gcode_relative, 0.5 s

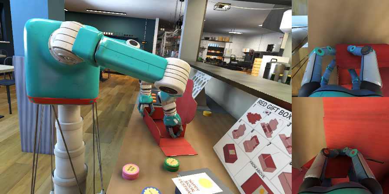R 506 -142 775, 36 -1 -93, -65 72 -25, 1, tips 0 -7 122, 7 0 121, 0 7 122, -7 0 122. L 413 87 799, 8 -5 -100, 72 69 2, 40, tips 0 32 122, 20 0 119, 0 -22 119, -22 0 120. Base. Camera 87 -877 1180, 30 92 -26, 95 -29 10

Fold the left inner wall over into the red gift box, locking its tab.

T1 G91 G1 X0.0 Y0.0 Z0.0 A0.0 B0.0 C0.0 S0.0
T2 G91 G1 X-2.7 Y3.8 Z-5.3 A3.4 B3.4 C-0.1 S14.1
T2 M100 (thumb) 0.0 -12.1 -5.4
T2 M100 (index) -13.7 0.0 -7.1
T2 M100 (middle) 0.0 14.0 -7.4
T2 M100 (ring) 14.1 0.0 -7.6
